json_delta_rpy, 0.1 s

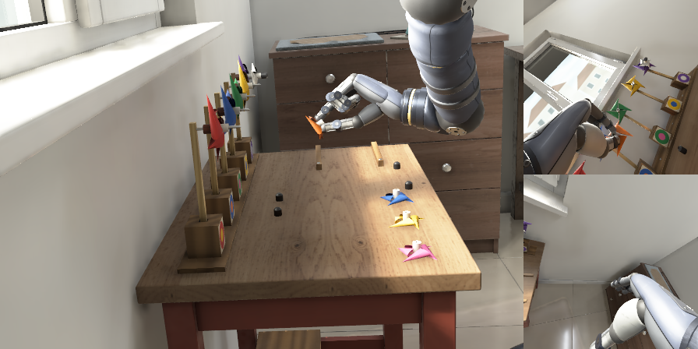R 545 -226 419, 0 0 -100, 100 0 0, 96, tips 15 -12 123, 21 106 124, 4 106 125, -13 107 122, -28 104 102. L 418 366 157, 73 50 -46, -61 20 -77, 0, tips 15 -36 125, 16 -57 127, 6 -45 64, -10 -42 58, -22 -41 53. Base. Camera -214 1243 393, 64 -71 -29, -76 -65 -8

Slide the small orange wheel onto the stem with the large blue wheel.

{"left": {"position": {"x": 2.6, "y": 15.0, "z": 6.9}, "rotation": {"roll": 2.8, "pitch": -3.1, "yaw": -0.5}}}
